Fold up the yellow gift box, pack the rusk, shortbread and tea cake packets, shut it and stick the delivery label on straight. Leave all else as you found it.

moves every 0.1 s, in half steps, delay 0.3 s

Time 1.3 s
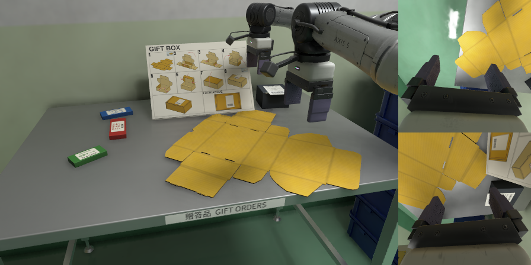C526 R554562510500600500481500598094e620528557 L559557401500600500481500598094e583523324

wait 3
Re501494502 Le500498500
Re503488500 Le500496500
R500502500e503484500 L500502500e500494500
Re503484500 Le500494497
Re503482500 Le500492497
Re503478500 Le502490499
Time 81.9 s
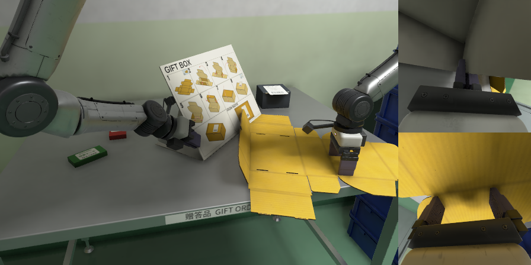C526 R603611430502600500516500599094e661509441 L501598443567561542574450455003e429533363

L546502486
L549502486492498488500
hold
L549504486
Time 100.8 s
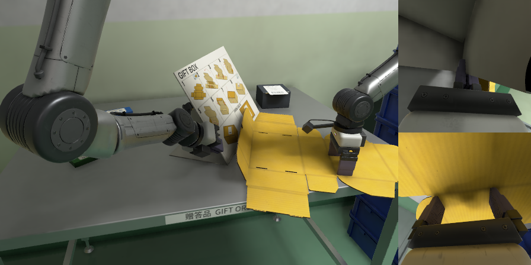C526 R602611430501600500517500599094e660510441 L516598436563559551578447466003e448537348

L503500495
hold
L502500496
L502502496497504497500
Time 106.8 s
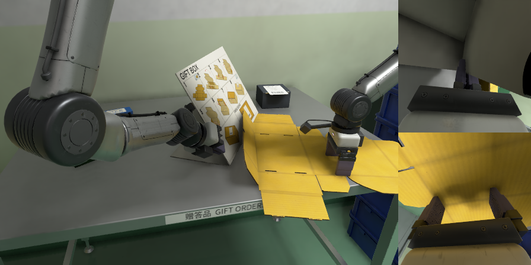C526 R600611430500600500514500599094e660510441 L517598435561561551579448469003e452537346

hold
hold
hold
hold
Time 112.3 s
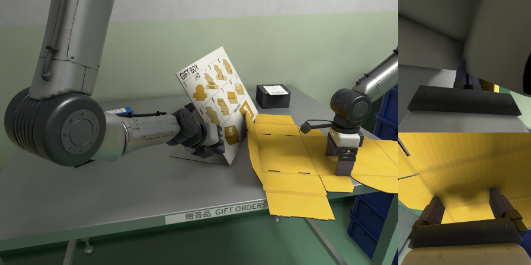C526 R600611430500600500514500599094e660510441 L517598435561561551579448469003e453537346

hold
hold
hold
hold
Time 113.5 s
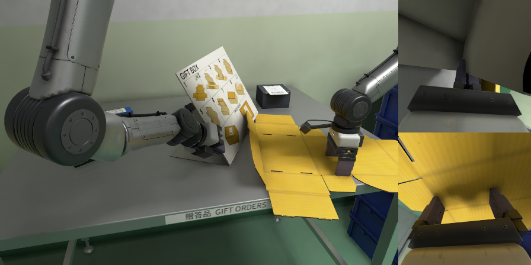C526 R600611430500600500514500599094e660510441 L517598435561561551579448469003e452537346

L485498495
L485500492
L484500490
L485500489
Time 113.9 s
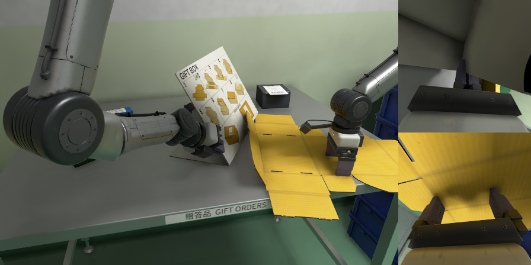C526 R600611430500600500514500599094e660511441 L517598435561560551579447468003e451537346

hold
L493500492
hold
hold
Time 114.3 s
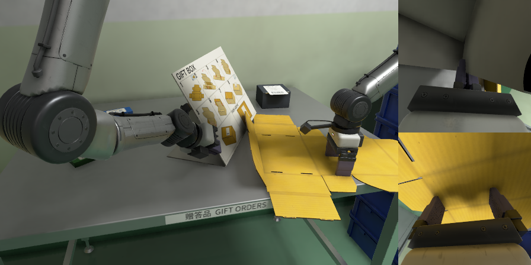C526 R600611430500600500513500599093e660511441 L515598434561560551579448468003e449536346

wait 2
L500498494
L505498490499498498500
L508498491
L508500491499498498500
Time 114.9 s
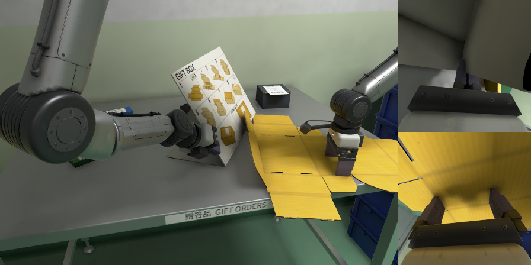C526 R600611430500600500512500599093e660511441 L514598434561560552579448468003e448536346

L508500491499498498500
L508500491499498498500
L508498491499498498500
L506500492499498498500
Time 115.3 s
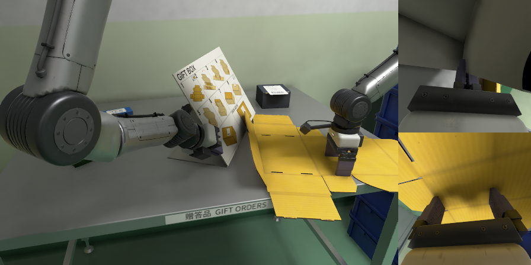C526 R600611430500600500512500599093e660511441 L516598433560560553580448470003e451536344

L509500492499498498500
L509500492499498498500
L509498492499498498500
L506498492499498498500
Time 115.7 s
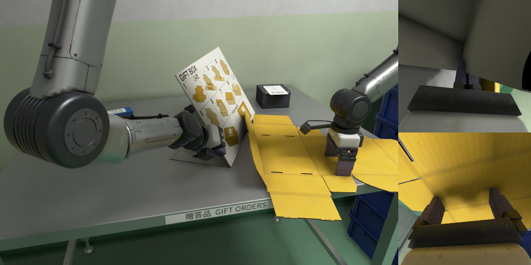C526 R600611430500600500512500599093e660511441 L518598432558560554580448472003e455536342

L506500492
L506500492499498498500
L509500492
L509500492499498498500
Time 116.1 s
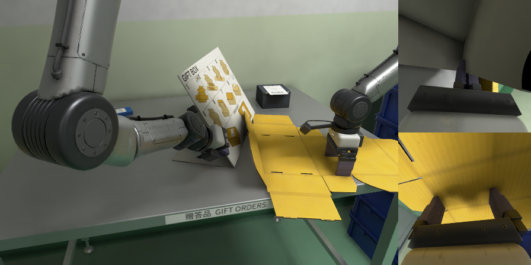C526 R600611430500600500512500599093e660511441 L520598431557560556581447474003e458536340

L508500493
L508500493499498498500
L508500493
L509500492499498498500
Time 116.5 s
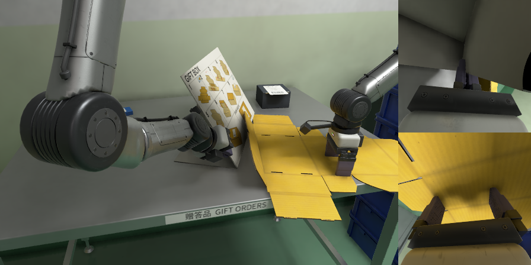C526 R600611430500600500512500599093e660511441 L522598431556560557582448475003e462536338

L509498492
L506498495500498497500
L507500496500498497500
L509500495
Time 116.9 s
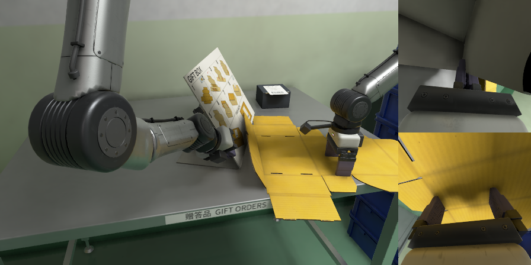C526 R600611430500600500512500599093e660511441 L524598430555561558582448477003e466535336

L509500495500498497500
L508500493500496497500
L508500493
L509498495500498497500
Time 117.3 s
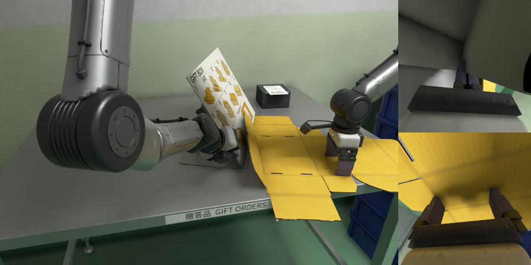C526 R600611430500600500512500599093e660511441 L526598429554561559582448479003e469535335

L507498496500498497500
L509500495500498497500
L509500495499498498500
L509500495500498497500
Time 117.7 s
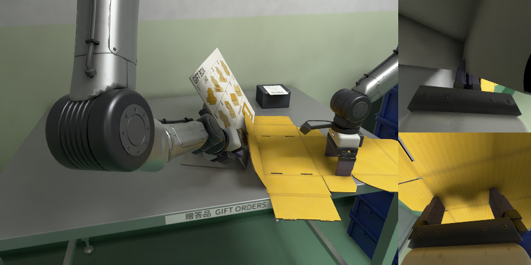C526 R600611430500600500512500599093e660511441 L528598428552560560583447481003e472534334

L505500496500498497500
hold
hold
hold
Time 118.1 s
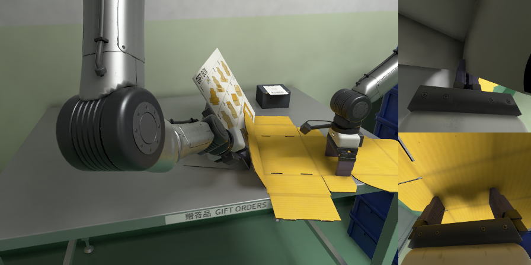C526 R600611430500600500512500599093e660511441 L530598428551561561583448482003e476534333

hold
hold
L499498498
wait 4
L502500499
L503500497
L503500497500498497500
L502498496
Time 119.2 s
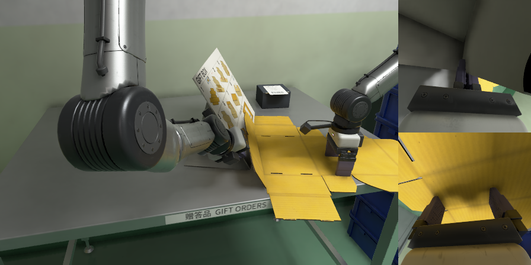C526 R600611430500600500512500599093e660511441 L530598428551561561583447483003e477534332

L502498496
L502500496
L503500495500500500500
L503500495
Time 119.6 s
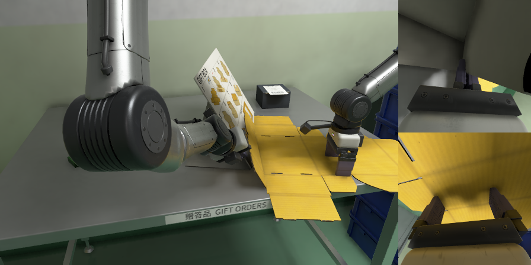C526 R600611430500600500512500599093e660511441 L531598428550560562583447484003e478533332

L503500497500498497500
L503500497
hold
L502500496
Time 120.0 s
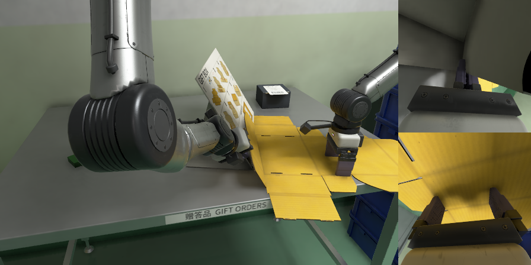C526 R600611430500600500512500599093e660511441 L532598427549561562584447485003e480533331

L502500496500500500500
L503500495
L503500495
L502498496500500497500
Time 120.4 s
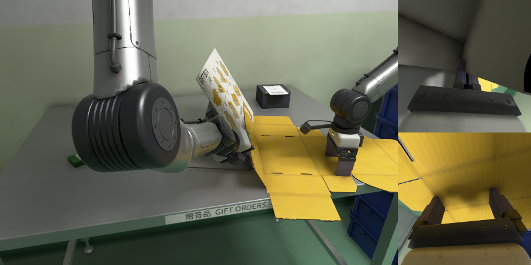C526 R600611430500600500512500599093e660511441 L533598427549560563584447486003e481533331

L505498496
hold
L503500497
L503500497499500498500
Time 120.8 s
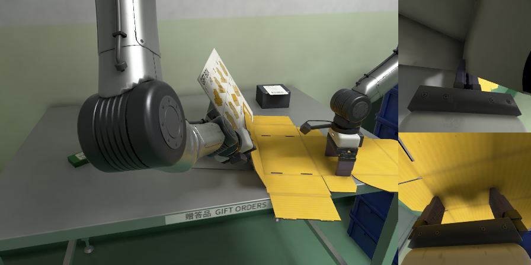C526 R600611430500600500512500599093e660511441 L534598427548560564584447487003e483532330

L505500496
L503500495
L502500496
L505500496500500497500
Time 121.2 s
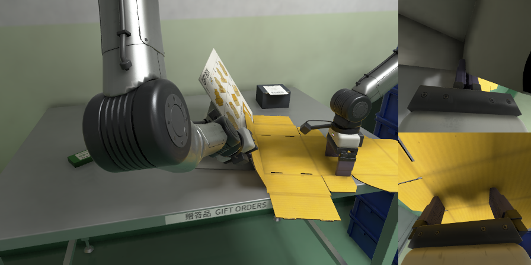C526 R600611430500600500513500599093e660511441 L535598427547560564584447488003e485532330

hold
L505498496
hold
L503500497
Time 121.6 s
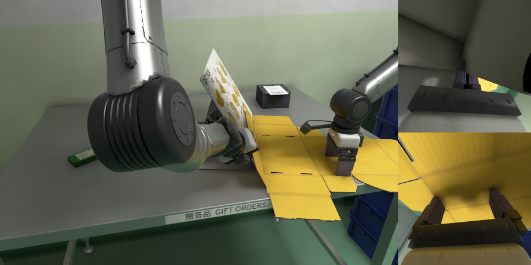C526 R600611430500600500513500599093e660511441 L535598427546560565584447489003e486531330

L500500497500502500500
hold
hold
L490500498
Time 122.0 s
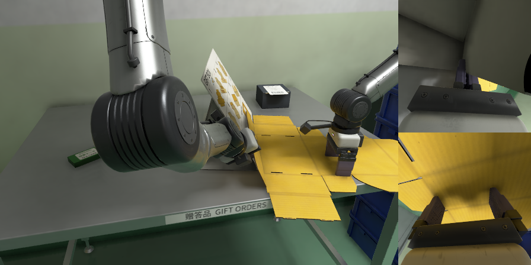C526 R600611430500600500513500599093e660511441 L536598426546560565584447490003e487531329

L482500500
L477500501
L476498503
L476498500
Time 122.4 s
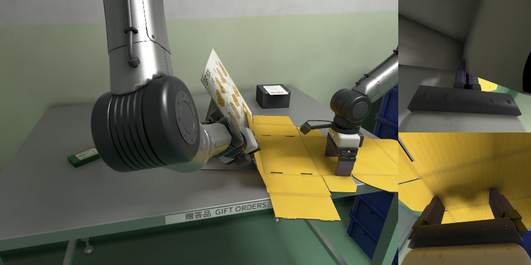C526 R600611430500600500513500599093e660511441 L535598426546560565584448489003e487531329

L474500501502498499500
L476500500
L477500501
L484500500
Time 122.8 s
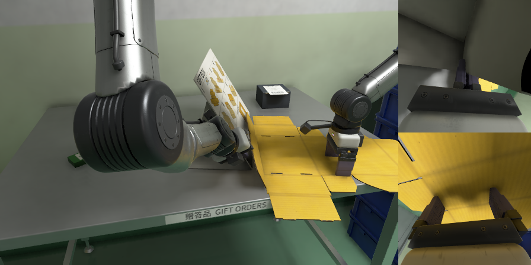C526 R600611430500600500513500599093e660511441 L531598427547561564584447489003e482532330

hold
hold
L478500506502506499500
L458498513500510497500
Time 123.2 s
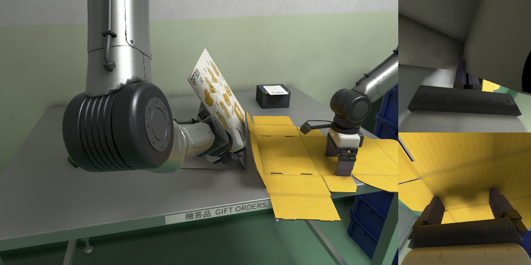C526 R600611430500600500513500599093e660511441 L528598427546561565584447489003e479532330

L443498520500514497500
L446500520502514499500
L444500527502516499500
L438500533502520499500e389508564
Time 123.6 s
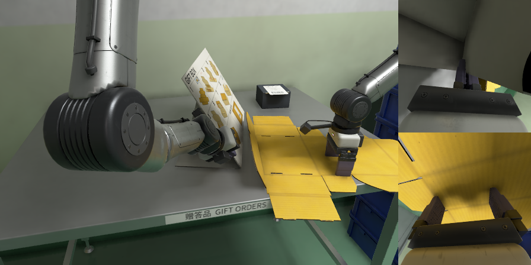C526 R600611430500600500513500599093e660511441 L522598430550560562583447485003e473533332

L430500542502524499500e376500583
L429500546502526499500
L428500552500526497500
L430500553502526499500
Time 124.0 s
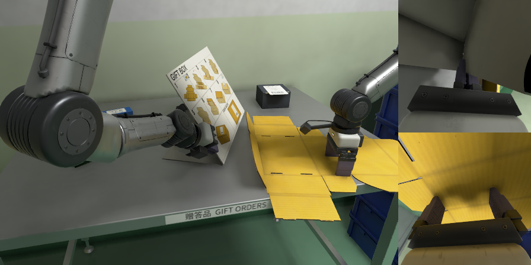C526 R600611430500600500513500599093e660511441 L511598436558560555581447474003e452536342

L434500558502526499500e416474605
L436500561500528497500e447482588
L440498562500528497500e474490573
L442498561500526497500
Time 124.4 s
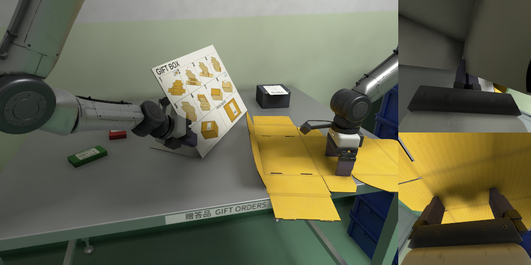C526 R600611430500600500513500599093e660511441 L496598447567560543574447459003e427532364

L444498564500524497500
L446500566500524497500
L450500565500522497500
L457500561500520497500
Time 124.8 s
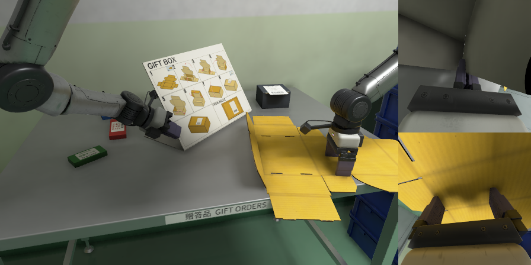C526 R600611430500600500513500599093e660511441 L484598461575560528564447444003e419529381

L465500554500516497500
L471500546500514497500
L471500543500514497500
L474500544500514497500
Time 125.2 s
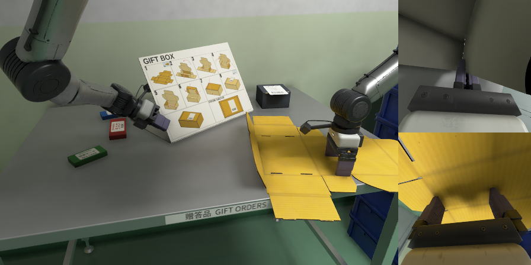C526 R600611430500600500513500599093e660511441 L474598474578560515554447434003e421529396

L476500545500514497500
L476500545500514497500
L476500545499514498500
L479498542499512498500
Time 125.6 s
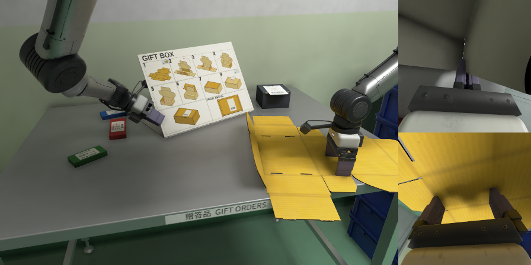C526 R600611430500600500513500599093e660511441 L469598484580560507546447429003e425529409

L487498527499508498500
hold
hold
hold
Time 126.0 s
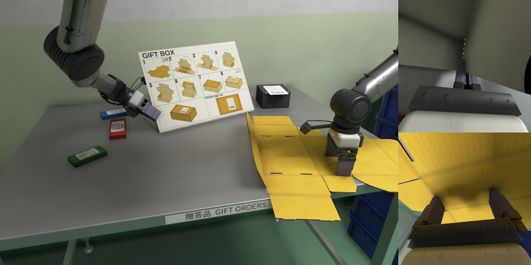C526 R600611430500600500513500599093e660511441 L465598494580560499539447425003e431527423

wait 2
L497500497499500498540
L497500497499500498540
L497500497499500498540
L497500497499500498540
L496500498500500500540
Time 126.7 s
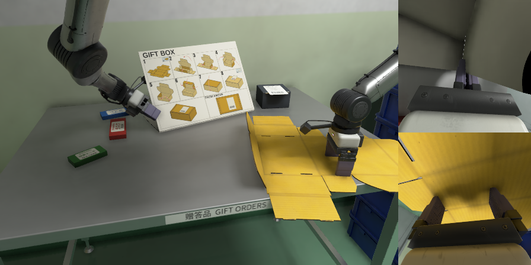C526 R600611430500600500513500599093e660511441 L465598494580560499539447425003e432526426

L496500498500500500540
L497500497500500500540
L497500497500500500536
hold
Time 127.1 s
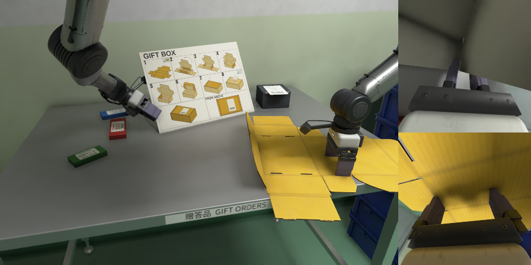C526 R600611430500600500513500599093e660511441 L465598494580560498538447425026e433526426

L496500498
hold
hold
hold
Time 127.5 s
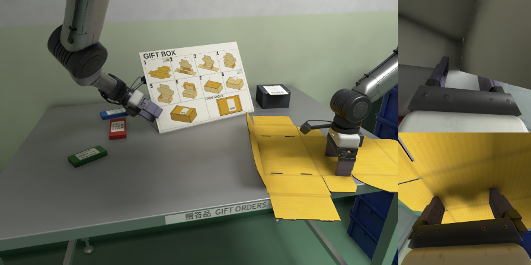C526 R600611430500600500513500599093e660511441 L465598494580560499538447425066e432526426

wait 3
L485496489
L465490472
L461490452500492506500
L483494438498478513500e433496405
L508498430496468520500
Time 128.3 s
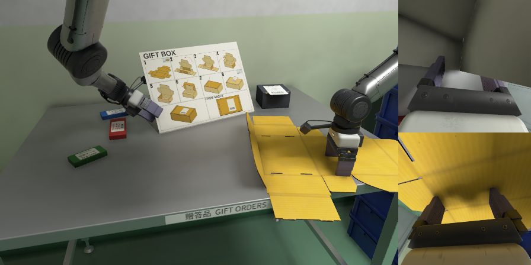C526 R600611430500600500513500599093e660511441 L464598494580560499538447425075e432526425

L518500432495458525500
L526502438498454528500
L541506462498454528500
L559510489498456525500
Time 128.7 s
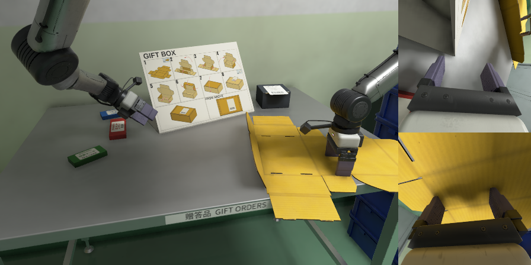C526 R600611430500600500513500599093e660511441 L460596483574567508553450431075e419525408

L576512508498458523500
L586516510498460523500e570560489
L592520518498458523500e601576489
L595520524498456525500
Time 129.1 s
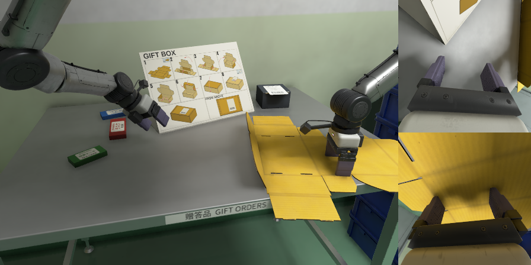C526 R600611430500600500513500599093e660511441 L469597475553580528581463454075e414523395

L590518536497456527500
L583516550497458527500
L567514569498460525500
L550516581498460525500
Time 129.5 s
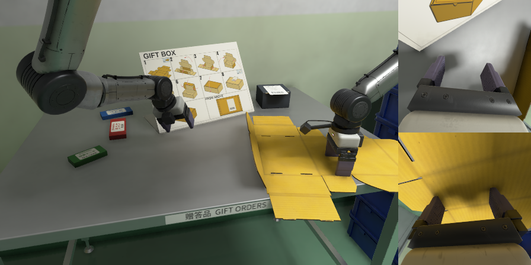C526 R600611430500600500513500599093e660511441 L489601478529587539595477481075e433537393

L522518577497466521500
L494518561
L474516552
L469510553
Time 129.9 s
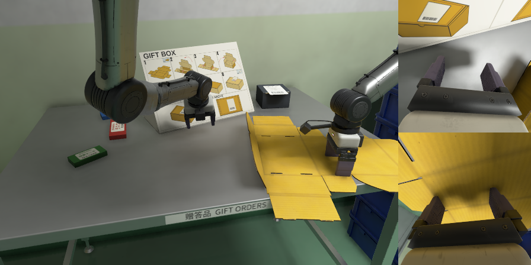C526 R600611430500600500513500599093e660511441 L504604492501590543599494510075e461545404

L476502558
L478502557
L479500552
L483500547
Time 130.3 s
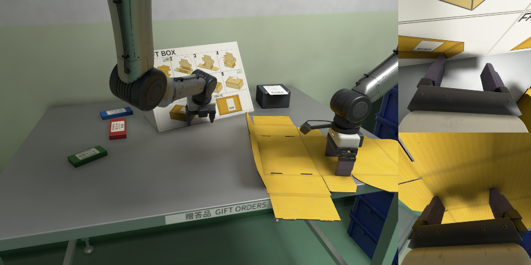C526 R600611430500600500513500599093e660511441 L502607505494590542598499518075e468543415

L484500543
L484500543
L489500533
L492500515
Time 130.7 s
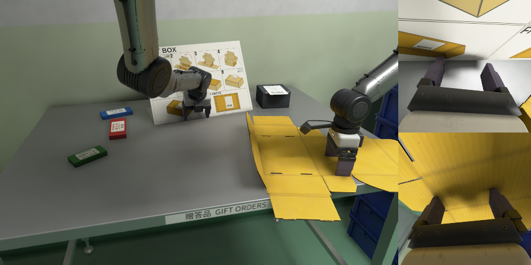C526 R600611430500600500513500599093e660511441 L498607516494591542598499517075e470539426

hold
hold
hold
hold
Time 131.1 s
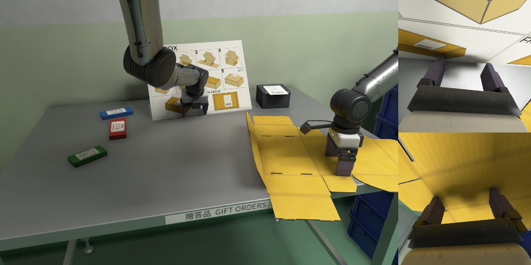C526 R600611430500600500513500599093e660511441 L496607524494591542598499517075e472535432

L497502497
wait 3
L506484458495504497470e470518465
L517464419489508491500
L528450401485512486500
L541440419486514483500
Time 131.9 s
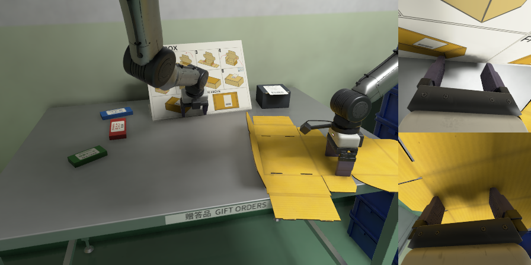C526 R600611430500600500513500599093e660511441 L496606523494591542598498517075e472535432

L556436433485514486500
L567442437484512488500
L576452432483512486500
L576464423483514486500
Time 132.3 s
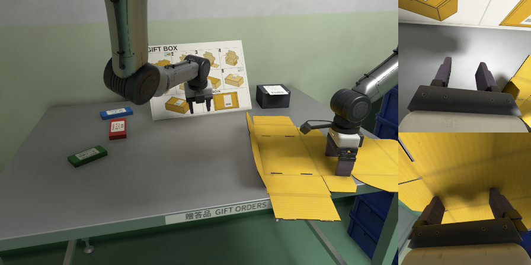C526 R600611430500600500513500599093e660511441 L504595505506594533599490509047e463541419

L574474417483514486500e516510473
L573482413483514486500
L570496410480514486500
L570508407480516486500
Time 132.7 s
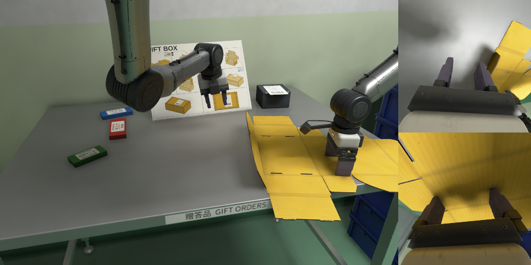C526 R600611430500600500513500599093e660511441 L520586490518596521598481502045e466544413

L564520410480514486500
L557526413481514487500
L534520444
hold
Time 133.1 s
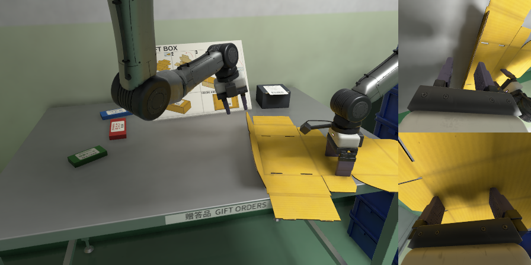C526 R600611430500600500513500599093e660511441 L533585474528596507596472496045e470546406

L497500497
L496500498499500498500
hold
hold
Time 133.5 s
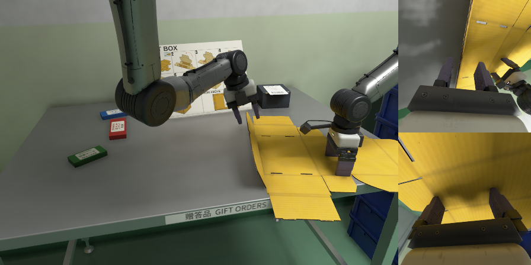C526 R600611430500600500513500599093e660511441 L541588463533594498594467492045e474547400

L506522498
L513542497
L517552496
L516546497
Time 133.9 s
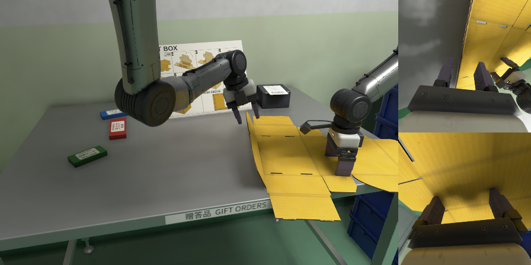C526 R600611430500600500513500599093e660511441 L541589463534594497594466492045e473547400

L509530498
hold
hold
hold
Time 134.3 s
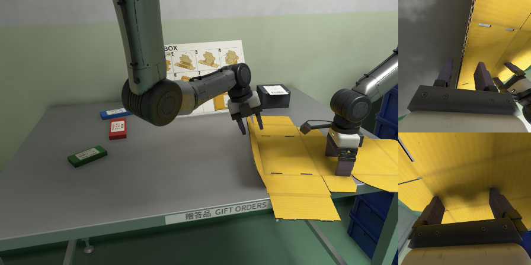C526 R600611430500600500513500599093e660511441 L545599462534594497594466492045e477547401

L497500497500500500460
L497500497500500500460
L497500497500500500460
L496502498500500500460
L496502498500500500467
hold
